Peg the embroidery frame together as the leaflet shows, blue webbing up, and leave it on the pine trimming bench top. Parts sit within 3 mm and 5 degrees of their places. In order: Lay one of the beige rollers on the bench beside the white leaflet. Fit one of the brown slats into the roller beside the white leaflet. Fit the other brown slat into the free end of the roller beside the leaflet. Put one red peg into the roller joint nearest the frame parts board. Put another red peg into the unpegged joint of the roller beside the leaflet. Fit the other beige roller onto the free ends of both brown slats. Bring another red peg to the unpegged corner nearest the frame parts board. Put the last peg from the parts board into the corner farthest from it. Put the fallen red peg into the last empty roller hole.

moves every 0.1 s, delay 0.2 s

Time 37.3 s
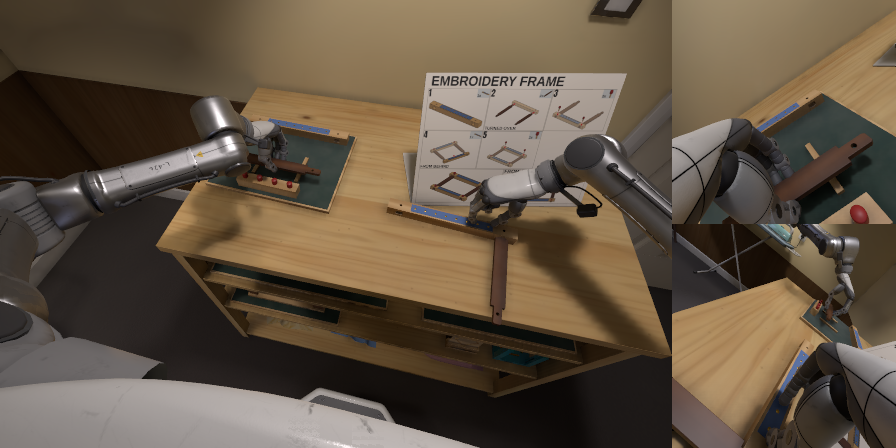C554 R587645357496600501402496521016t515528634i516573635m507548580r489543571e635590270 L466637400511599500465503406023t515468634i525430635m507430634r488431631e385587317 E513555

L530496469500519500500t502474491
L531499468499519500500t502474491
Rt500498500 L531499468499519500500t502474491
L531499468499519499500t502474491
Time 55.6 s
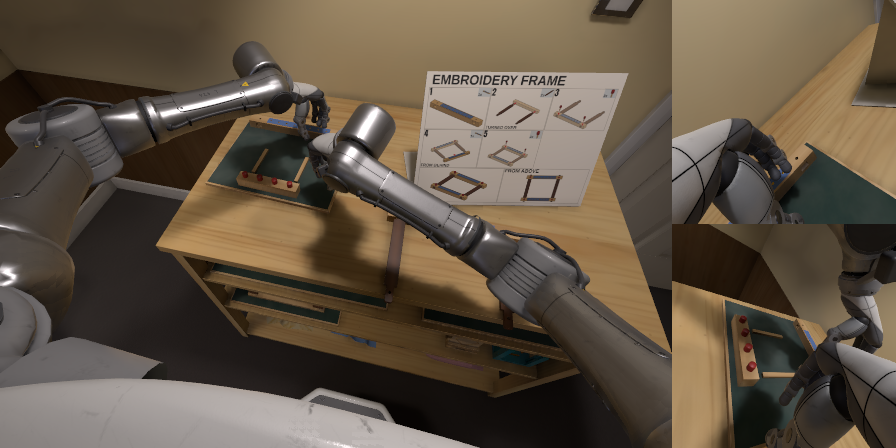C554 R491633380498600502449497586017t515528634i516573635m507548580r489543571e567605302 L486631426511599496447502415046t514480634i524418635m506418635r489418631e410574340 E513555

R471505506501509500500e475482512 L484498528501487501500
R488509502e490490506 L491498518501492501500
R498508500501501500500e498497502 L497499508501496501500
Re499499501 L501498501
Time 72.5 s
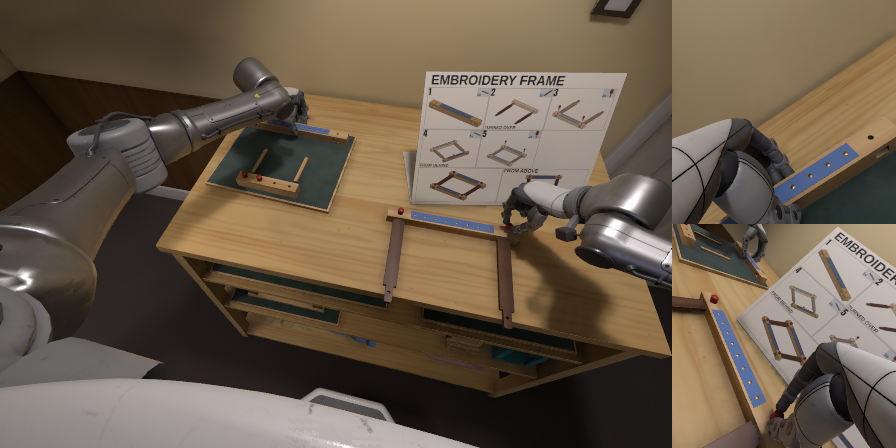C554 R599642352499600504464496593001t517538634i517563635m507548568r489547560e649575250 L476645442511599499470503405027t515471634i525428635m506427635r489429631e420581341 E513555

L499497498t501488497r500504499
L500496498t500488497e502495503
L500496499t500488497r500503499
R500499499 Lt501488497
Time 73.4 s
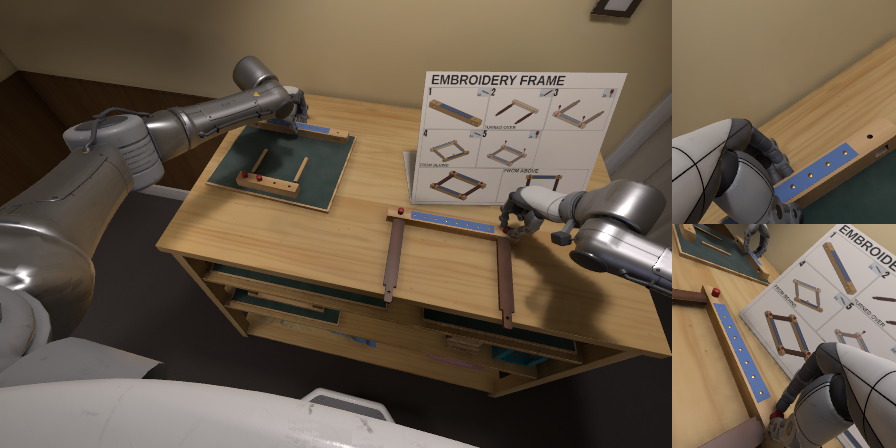C554 R599644352499600504464496593001t517538634i517563635m507548568r489547560e649576249 L476645442511599499470503405026t515470634i525429635m506428635r489429631e420579342 E513555

L503474494t502472490i498517495m500508498
R500498499t500499500i500501500 L507467486t502472490
R499493499i500501500 L515475471t502472490r500505498
R499487499501499500500t500497500i500503500 L522489458t502472490
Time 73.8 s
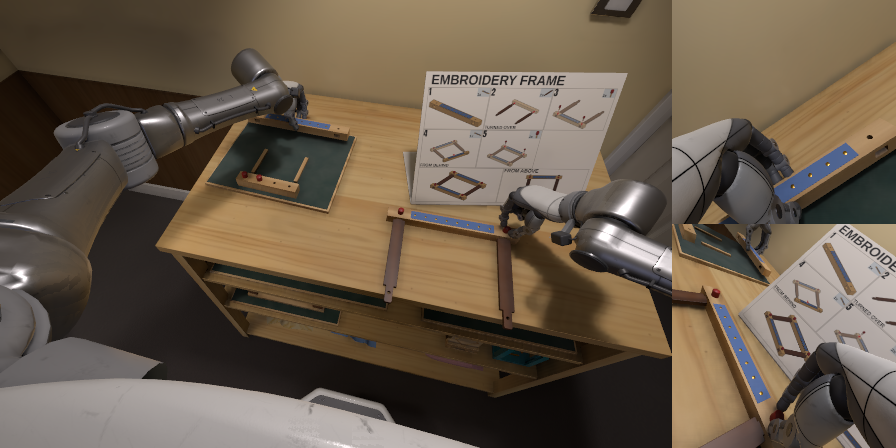C554 R599644352499600504464496593004t516537634i517565635m507548568r489547560e649575249 L477637441511599500470503405025t515470634i524429635m507429635r489430631e415576341 E513555

R497482499500496500500t499493500i500507500m500499503r500499503 L525497453t502472490
R496481500500491500500t499493500i499507500m500499505r500499506 L526499452t502472490
R494487501500486500500t499494500m500497506r500499506 L527500452499500500500t502472490
R492493502500484500500m499499508r500499506 L527500452t502472490r500504499e499511494
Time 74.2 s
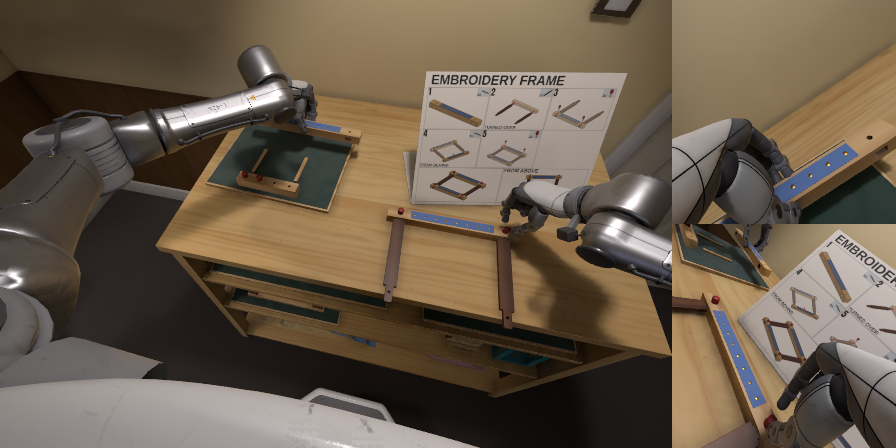C554 R599638352499600505460495592010t516532634i517570635m507548569r489546562e651570251 L487632423511599500470504405025t515470634i524429635m507429635r489430631e407580337 E513555

R492497502499483500500i500501500m499500503r500498505 L527500452499499500500t502472490e501511495
R492498502499482500500m500500502r500498504 L527500451t502472490e505513496
R491498502500482500500m500500502 L527500451t502472490e508515496
R491499502500482500500 L527500451t502472490e511515497
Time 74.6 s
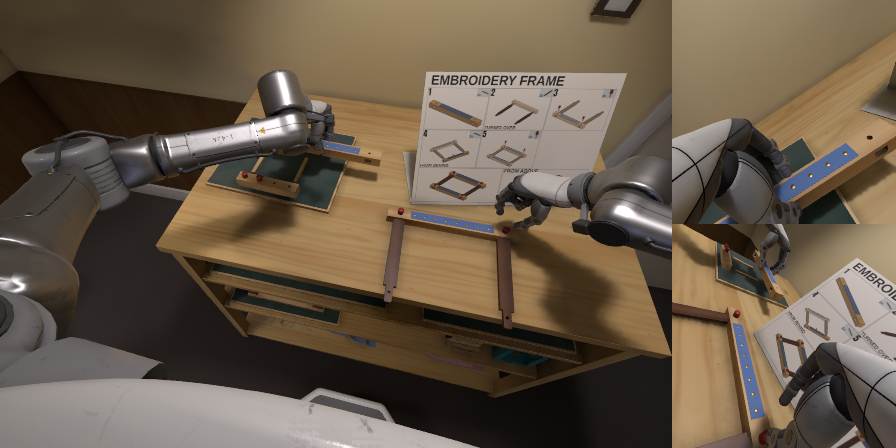C554 R596636353498600504439496579016t515528634i516574635m507546576r489544570e651562257 L498632403511599500471504404025t515470634i524429635m507429635r489430631e407586334 E513555

R492499502500482500500 L527501451t502472490e514515498
R492499501499482500500m500501502 L528500452t502472490e517516498
R491499501499482500500 L527500452t502472490e520517498
R491500502500482500500 L527500451500500500500t502472490e523517498
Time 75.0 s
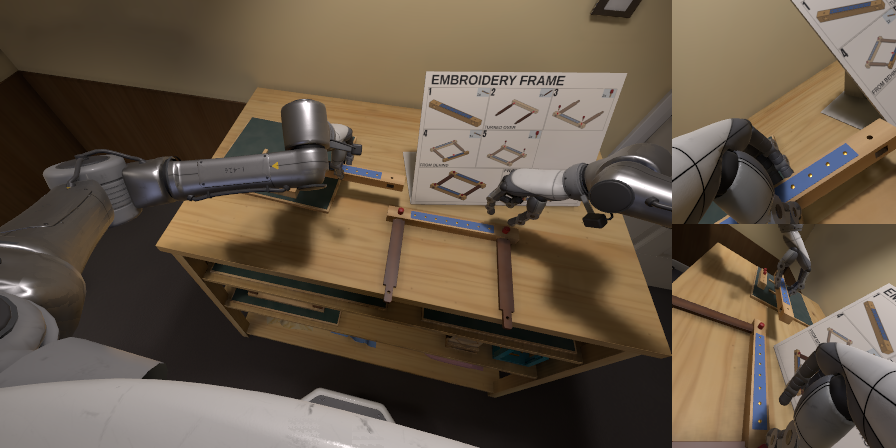C554 R592636355497600504420496559016t515528634i517574635m507546578r489543571e649560264 L510632382511599500471504404025t515470634i524429635m507429635r489430631e412593332 E513555

R491501502500483500500m500501501 L527500451500499500500t502472490e526517498
R492503502499483500500 L527500452t502472490e529517498
R493508501499486500500 L526500452t502472490e532517497
R494513501500490500500 L526500452t502472490e534517496
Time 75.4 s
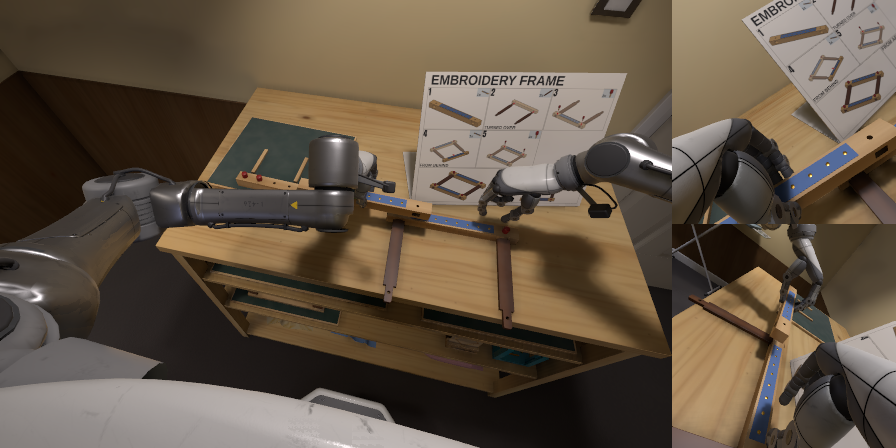C554 R588637356496600502407496536016t515528634i517574635m507547580r489543571e645562271 L522632361511599501472504404025t515470634i524429635m507429635r489430631e422601331 E513555

R497514500 L526499452t501472490e537517494
R499512499500499499500 L526499452t501472490e539516492
R499510499 L526499452t501472490m499507497e540514490
R499508499 L526500452499499500500t501472490e542514488
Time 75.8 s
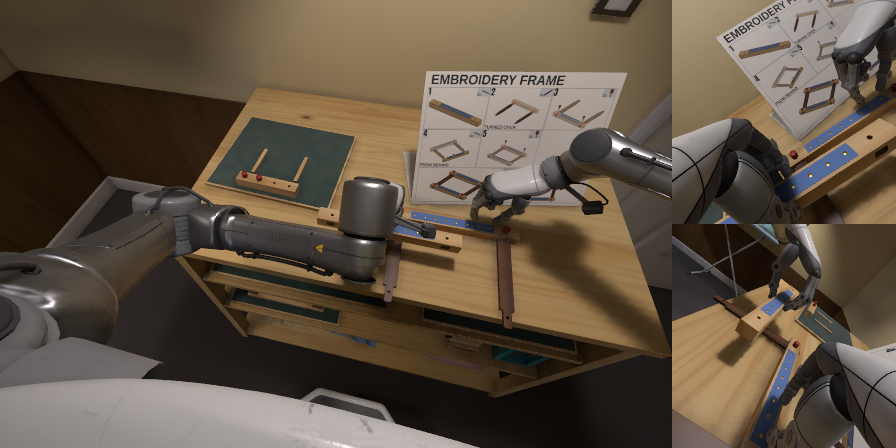C554 R587642356496600501403496524017t515528634i517574635m507547580r489543571e642566274 L533632340511599501473504404025t515470634i524429635m507429635r489430631e438608327 E513555

L526500453t501472490e543513486
Rt500500501 L525500454t501472490e542512484
L524502456t501472490e539509484
L523503459t501472490r500505499e538488504
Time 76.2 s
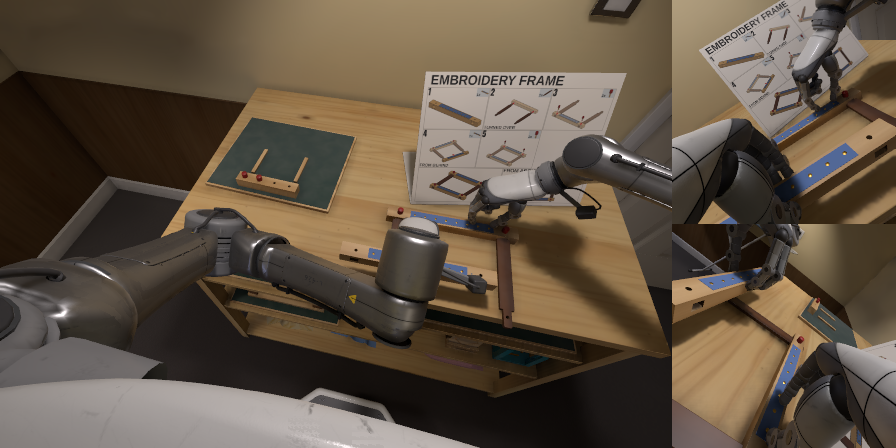C554 R587645357497600501403496524016t515528634i517574635m507547580r489543571e641567275 L545633319511599501474504404024t515470634i524429635m506429635r489430631e457615321 E513555

L518510467t501472490e532471519
Rt500499500 L512519476t501472490e521482510
L507526484t501472490e508501496
Rt500498500 L504528491499500500500t501472490e500508492
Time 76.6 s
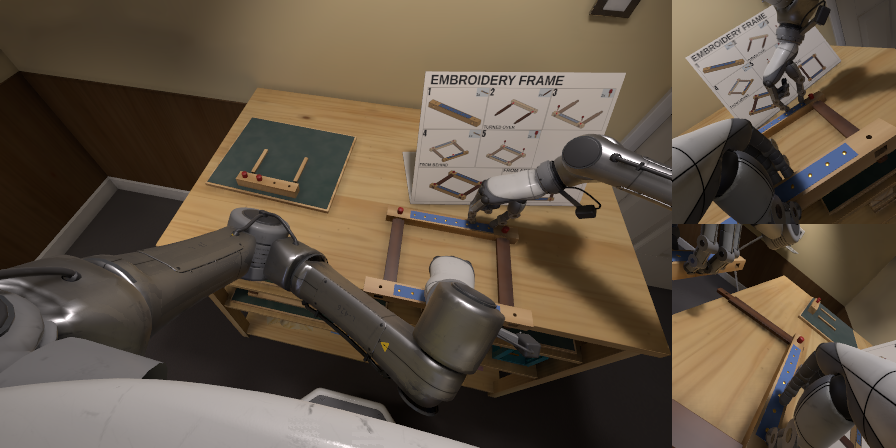C554 R587645357497600501403497524015t515529634i517574635m507547580r489543571e641567276 L554637303511599501474504404025t515470634i524429635m506429635r489430631e470609323 E513555

L501525496t501472490e497506495
Rt500498501 L499519499500500500500t501472490
L498510500t501472490
Lt500472490
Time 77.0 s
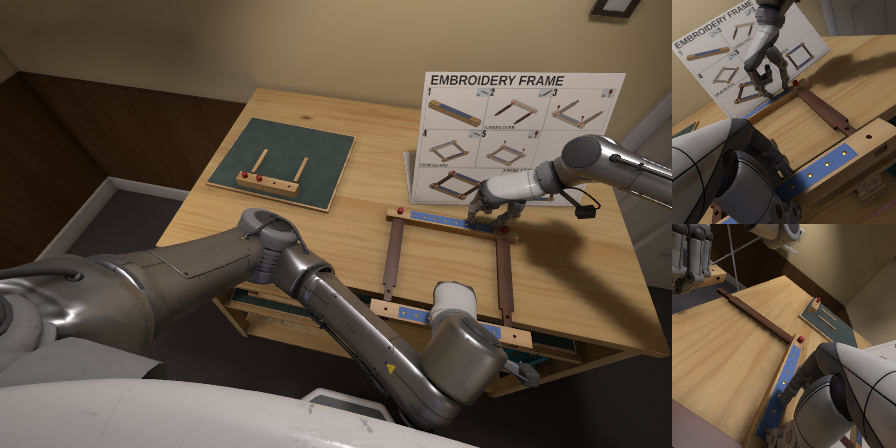C554 R587645357497600501403497524016t515528634i517574635m507547580r489543571e641567276 L556648299511599500474503404025t515470634i524429635m506429635r489430631e470612321 E513555

Lt500472490r500505498
Lt500472490
Lt500472490
Lt500472490
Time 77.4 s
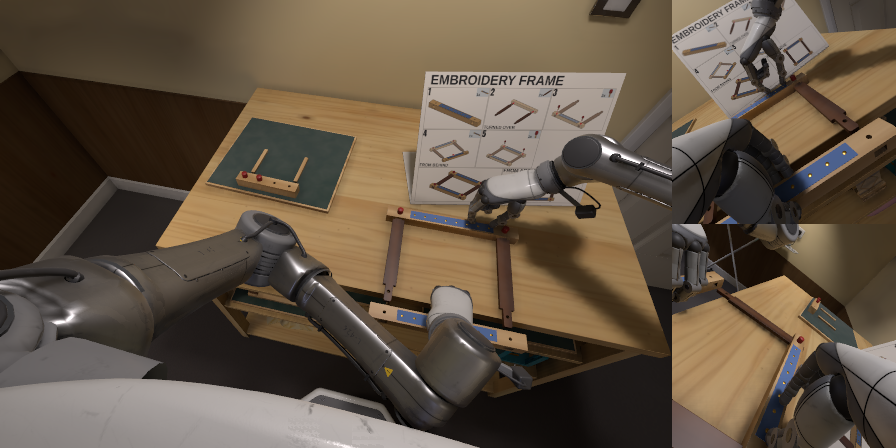C554 R587645357497600501403497524016t515528634i517574635m507547580r489543571e641567276 L556650299511599500474503404025t515470634i524429635m506429635r489430631e469612321 E513555

Lt500472490
Rt500497500 L499499500t500472490
Lt500472490
Lt500472490
L499499500t500472490
Lt500472490
Lt500472490
L500499500499502499500t499472490
L501498501499503499500t499472490
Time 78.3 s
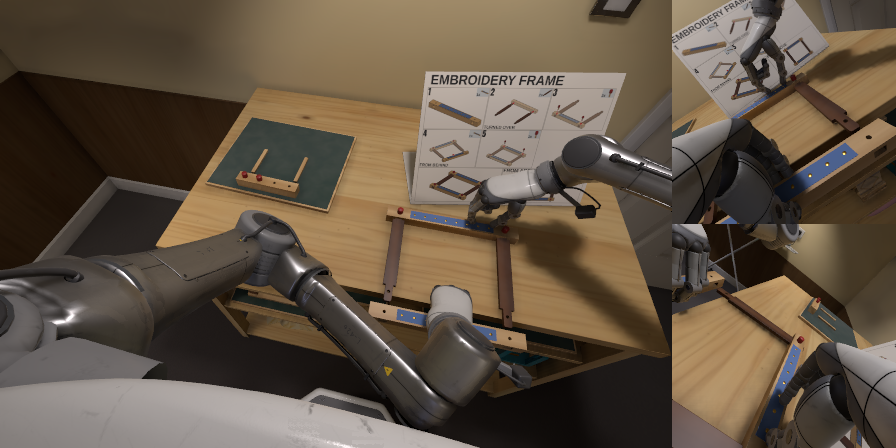C554 R587645357497600501403497524016t515528634i517574635m507547580r489543571e641567276 L556650300511599500474503404025t515470634i524429635m506429635r488430631e469612321 E513555

L502498501499503498500t499472490
L502498502499503498500t499472490
L501499503t499472490
L500499504t499472490r501504499
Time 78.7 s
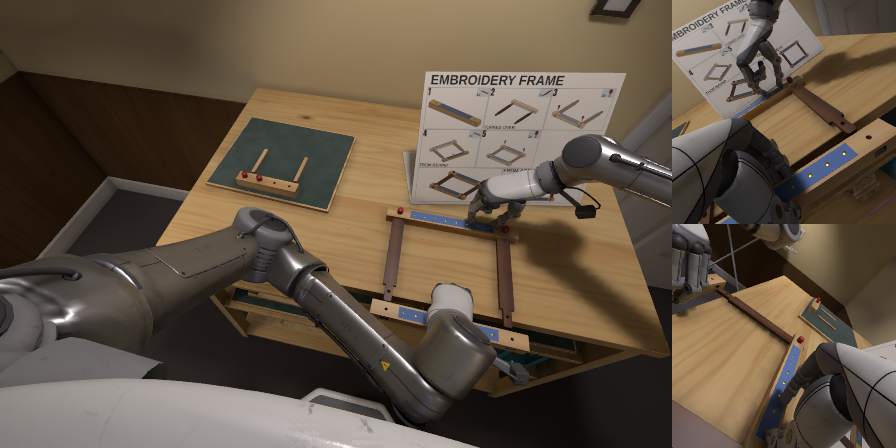C554 R587645357497600501403497524016t515528634i517574635m507547580r489543571e641567276 L557650300513599498469502405025t515470634i524429635m506429635r488430631e468611322 E513555

Rt500497501 L500499504t499472490
L500499504t499472490
L499499502t499472490
L497499500t499472490
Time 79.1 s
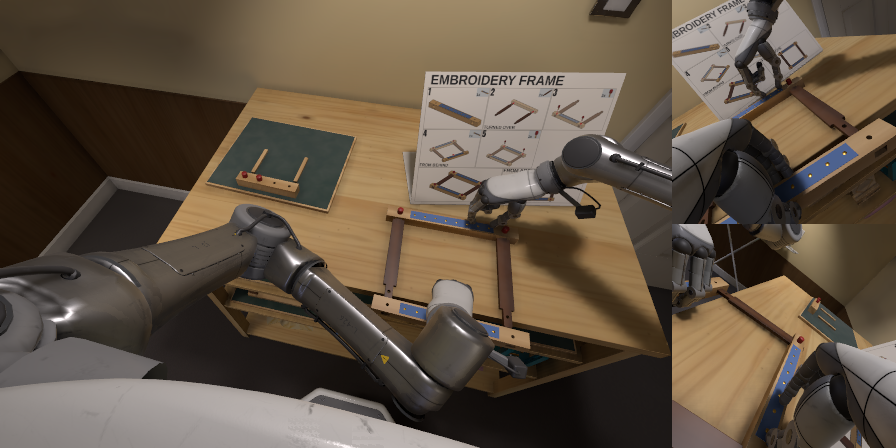C554 R587645357497600501403497524016t515528634i517574635m507547580r489543571e641567276 L557650302513599498469502405025t515470634i524429635m506429635r489430631e467610323 E513555

L497499500t499472490
L498499500t499472490
L499499501500499500500t498472490
L499499502t498472490
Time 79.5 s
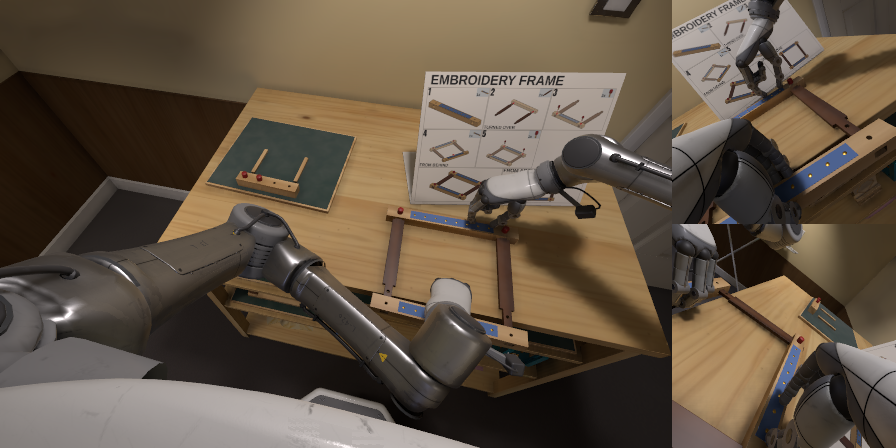C554 R587645357497600501403497524016t515528634i517574635m507547580r489543571e641567276 L557650303513599498469502405025t515470634i524429635m506429635r489430631e466610323 E513555

L499499502500498500500t498472490
L500499502500498500500t498472490
Lt498472490
L499499500500499500500t498472490
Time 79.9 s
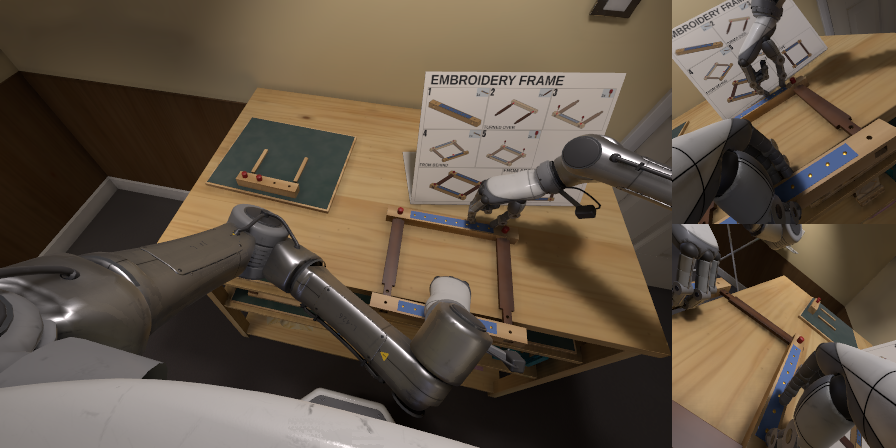C554 R587645357497600501403497524016t515528634i517574635m507547580r489543571e641567276 L557650304513599498472502404025t515470634i524429635m506429635r489430631e466611323 E513555

Lt498472490
Lt498472490
L499498499t498472490
L499497499t498472490
L500495499t498473490
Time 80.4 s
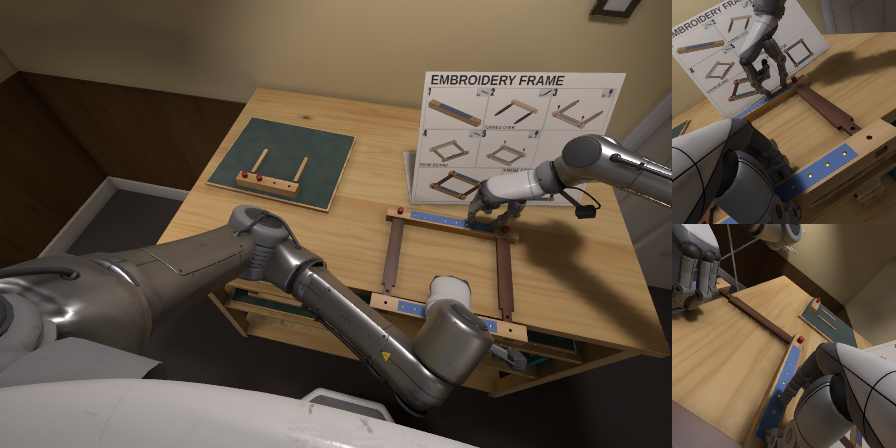C554 R587645357497600501403497524016t515528634i517574635m507547580r489543571e641567276 L557650304513599498472502404025t515470634i524429635m506429635r489430631e466611323 E513555

L500494499501499500500t498473490
L499494499t498472490e502496503
L499495501t498473490
L500497504t498473490
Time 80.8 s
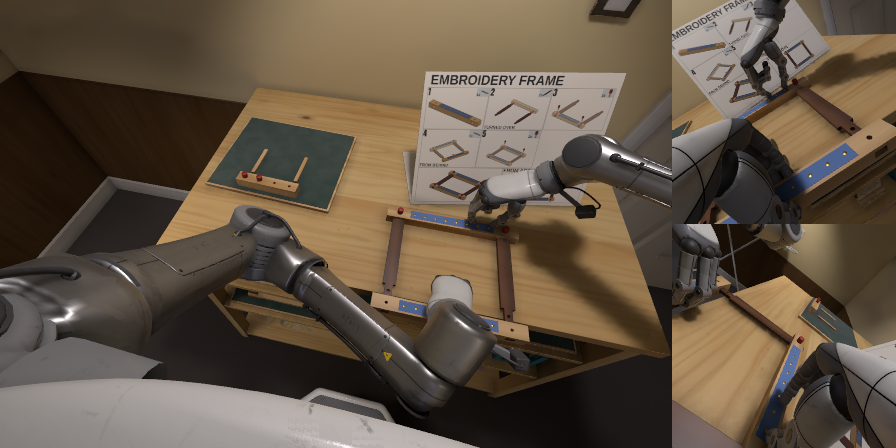C554 R587645357497600501403497524017t515528634i517574635m507547580r489543571e641567276 L557648304513599499473503404025t515470634i524429635m506429635r489430631e468610323 E513555

L502498510t498473490
L503499514t498473491
L503500513t498473491
L502500509t497473491
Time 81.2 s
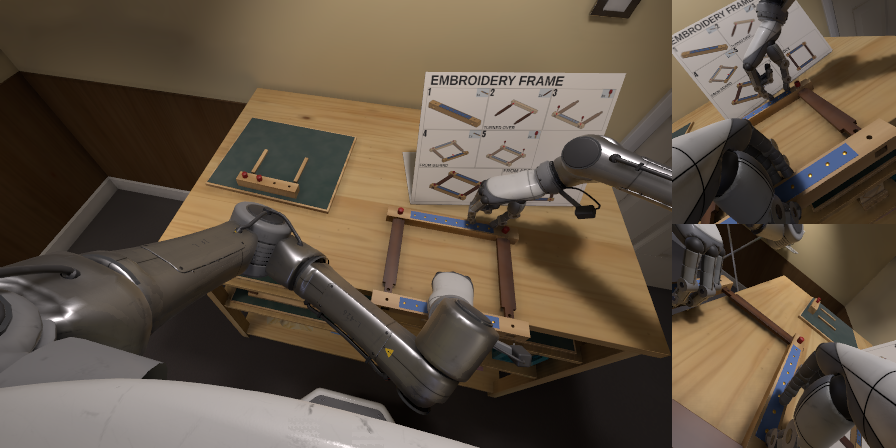C554 R587645357497600501403497524017t515527634i517574635m507547580r489543571e641567276 L558648307513599499473503404025t515470634i524429635m506429635r489430631e467609324 E513555

L501500507t497473490r499505499
R499500499 L500500505500500499500t497472490
R499495499 Lt497472491
R499489499 L499499501t497472490i499516495
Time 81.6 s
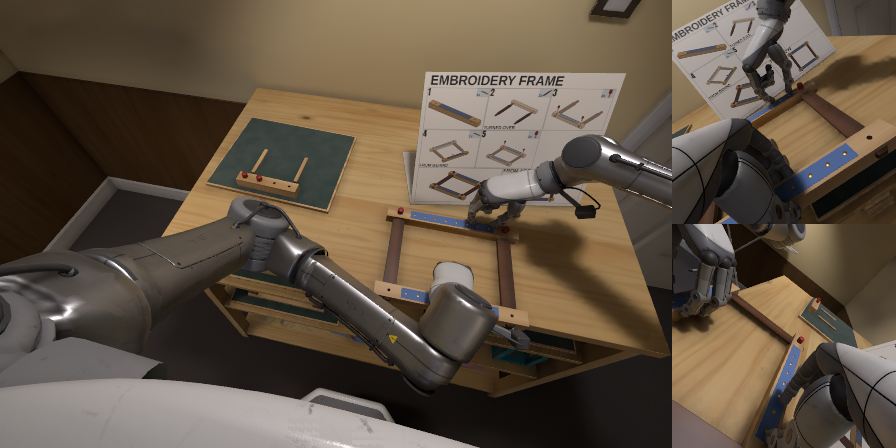C554 R587645357497600501403497524017t515527634i517574635m507547580r489543571e641567276 L559648311513599499473502404025t515470634i524429635m506429635r489430631e466608325 E513555

R499484499t500501500 L500498504t497472490
R499485498 L500499507t497472490e500494506
R499491499t501502499 L500499508t497472490
L501499508t497472490
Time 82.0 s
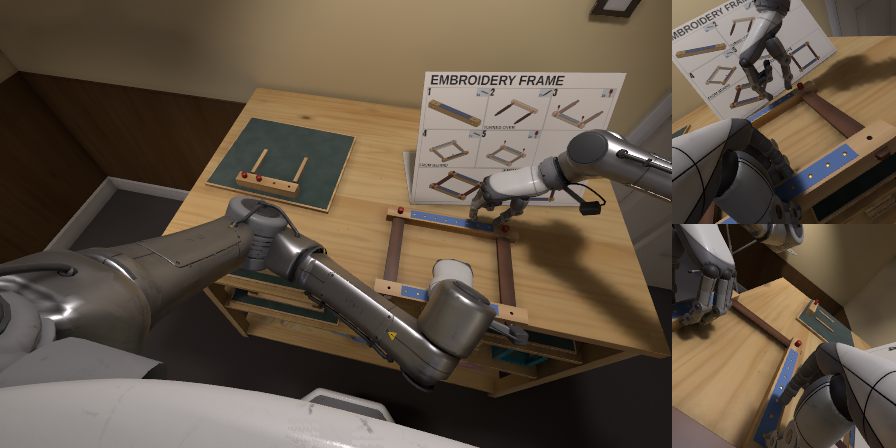C554 R587640356496600501403496524019t514526635i517574635m507547580r489543571e642565274 L559648312513599499473502404025t515470634i525430635m506429634r488430631e466607326 E513555

Rt500501500 L501499506t497472490
Lt497472490
L499499500t497472490
Lt497472490
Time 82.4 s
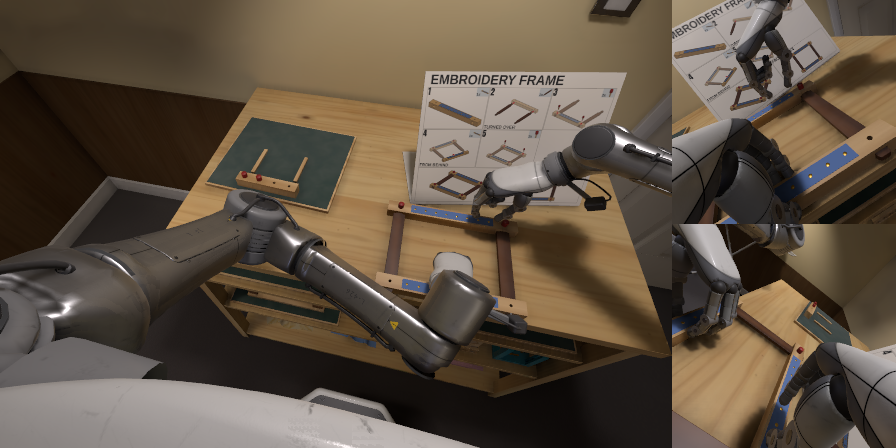C554 R587639356496600501403496524017t515527634i517574635m507547580r489543571e642564274 L560648315513599499473502404025t515470634i525430635m506430634r488430631e465606327 E513555

Lt497472490
Lt497472490
Lt497481495i499510497m500504499r500503499
Lt499496499i500502499m500501500r500501500
L499498499t500501500i500499500m500499500r500499500
L499497499
L499495499t500500499i500499500m500499500r500499500
L499489500t500500499i500499500m500499500r500499500
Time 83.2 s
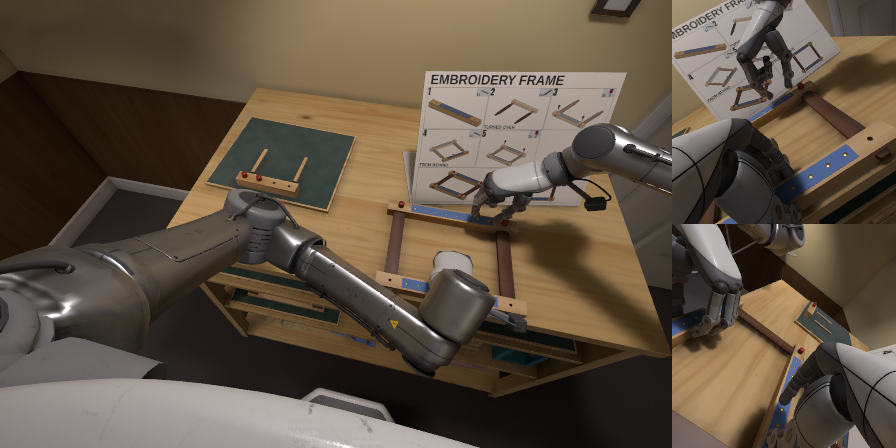C554 R587639356496600501403496524017t515528634i517574635m507547580r489543571e642564274 L560648316513599499473503404028t515472634i525428635m506428635r488429632e465606327 E513555

L499482500t500503500i500496500m500496500r500496500
L499474499t499507500i500493500m500492500r500491500
L499471499t499508500i500491500m500491500r500489500e507488507
L499476499t499506500i500494500
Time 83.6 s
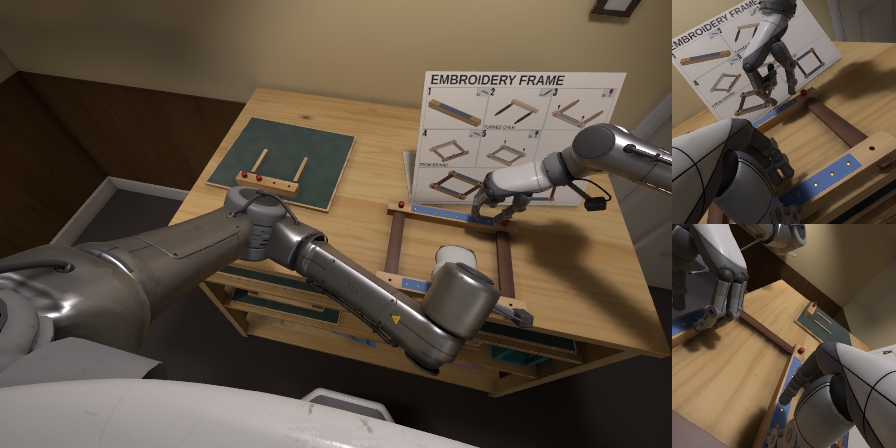C554 R587639356496600501403496524017t515528634i517574635m507547580r489543571e642564274 L560640316514599499473503404035t514475634i525424635m506424635r488425632e467604328 E513555

L499484499
hold
hold
L499499499
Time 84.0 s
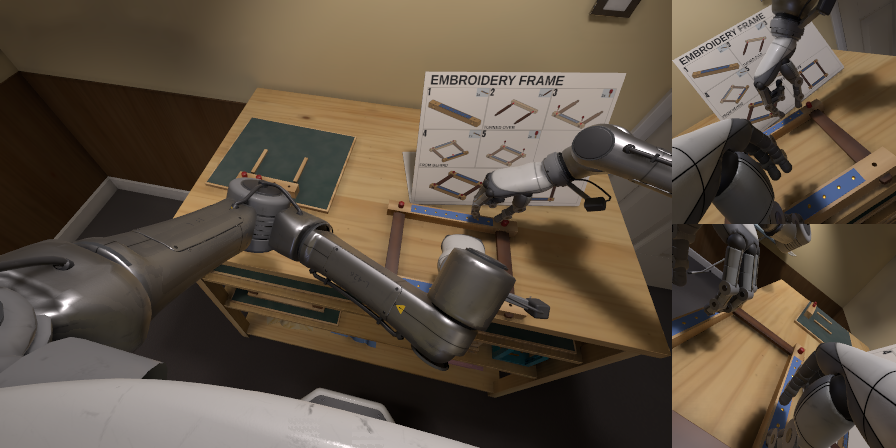C554 R587639356496600501403496524017t515528634i517574635m507547580r489543571e642565274 L560633316514599499473503404047t513481634i525418635m506418635r488417632e468601330 E513555

Lt500499500
Li500499500
Lt499504501i499494501m500507497r500503499
Lt497514502i496484502m499522484r500519491
Lt496523501i495475500m500533462r500536471
Lt496523499i494477498m501526455r501535451
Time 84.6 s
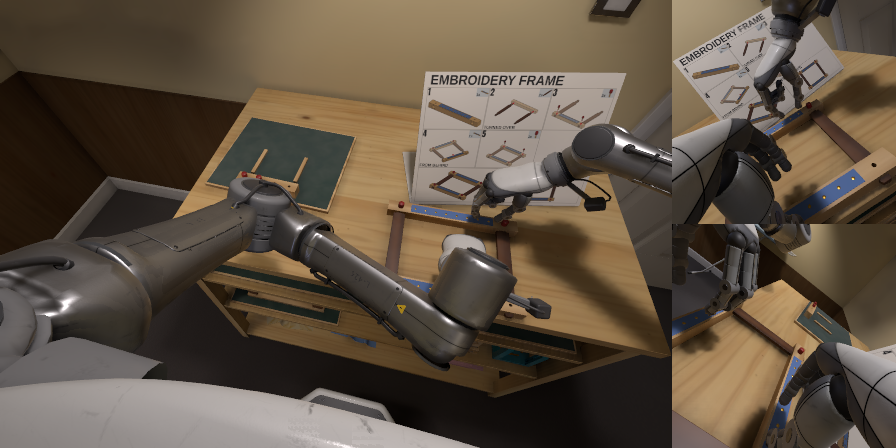C554 R587639356496600501403496524017t515528634i517574635m507547580r489543571e642564274 L560633315513599499473503404051t512486635i524411637m506427630r488423629e468601330 E513555

Lt498516497i495486497m501512465r501519451
Lm501502486r501505473
Lm500500494r500499490
Lm500500497r500499497
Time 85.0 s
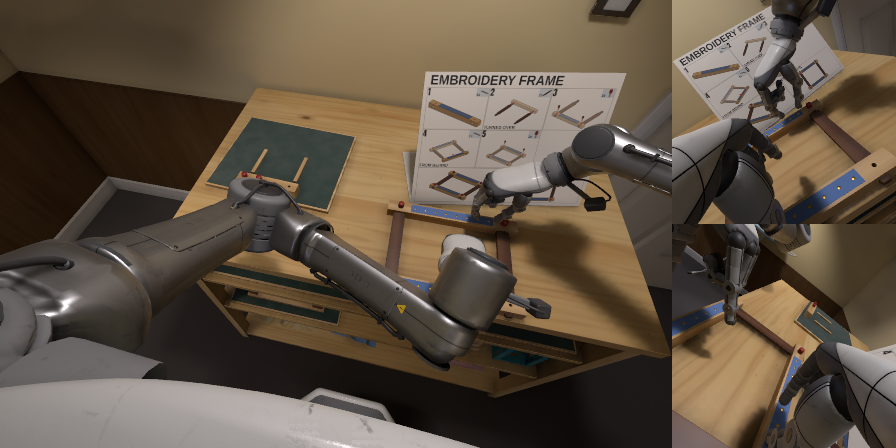C554 R587639356496600501403496524017t515528634i517574635m507547580r489543571e642564274 L560633315513599499473503404073t509509633i517388634m506453583r489457575e468601330 E513555

hold
R499496499 L496499501500501500500t501494501i500507501
R499492499 L491499505t502491501i500511501
R503487497 L483499510500502500500t502488501i500512501
